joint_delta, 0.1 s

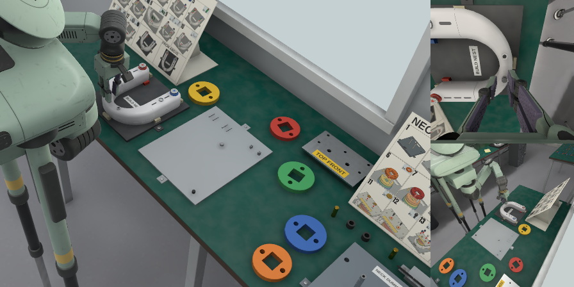R joints -110 102 68 143 72 98 51, 447 188 78, 0 13 -99, -100 -6 0, 21. Torso joints 587. Base. Camera -116 -821 1093, 49 48 -73, 77 -63 10

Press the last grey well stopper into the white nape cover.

R585539486482454486424500 B500500500
